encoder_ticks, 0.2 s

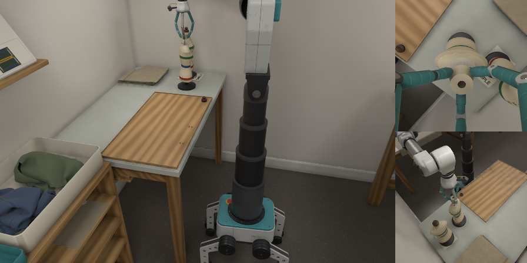R joints 82 87 -80 71 -92 92 -110, 429 -655 1129, 0 0 -100, 7 -100 0, 29, tips 0 -20 199, 19 11 199, -18 10 199. Torso joints 529. Base. Camera 44 1159 1652, 15 -83 -55, -99 -16 -3
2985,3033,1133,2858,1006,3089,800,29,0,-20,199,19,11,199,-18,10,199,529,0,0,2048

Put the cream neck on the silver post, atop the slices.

2970,3033,1125,2860,1013,3066,801,14,0,-12,196,7,4,195,-5,3,195,529,0,0,2048
